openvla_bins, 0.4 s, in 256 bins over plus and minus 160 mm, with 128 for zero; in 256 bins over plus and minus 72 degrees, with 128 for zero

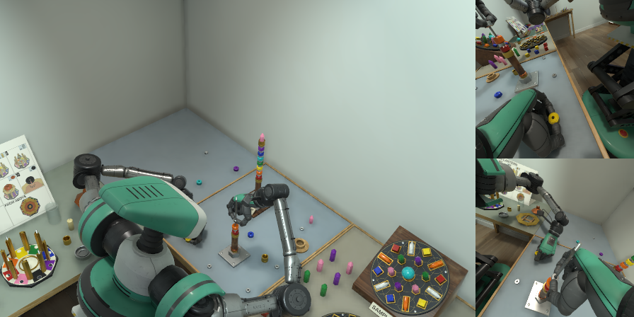R -8 213 1801, -28 84 46, -61 -53 60, 4, tips 18 33 106, 18 60 108, 6 45 66, -10 42 59, -21 41 53. L -181 306 1962, -22 88 41, -79 -41 45, 8, tips 18 -30 106, 18 -62 108, 6 -44 69, -10 -40 62, -21 -39 56. Base. Camera 2257, 4 -77 -64

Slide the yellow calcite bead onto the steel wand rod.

128 138 136 128 128 128 2 128 128 128 128 128 128 128 128 128 128 128 128 128 128 128 128 128 128 128 128 128 10 128 128 128 129 129 128 128 128 126 128 127 127 128 127 127 128 128 128
